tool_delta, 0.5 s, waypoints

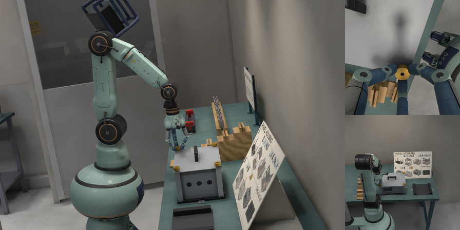R -62 624 1910, 0 100 0, -95 0 30, 21, tips 0 -19 147, 16 10 147, -15 9 146. Base. Camera 1636, -3 24 97, 99 13 0

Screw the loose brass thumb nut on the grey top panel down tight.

R500500499500500552484t500511495i487492493m512494494
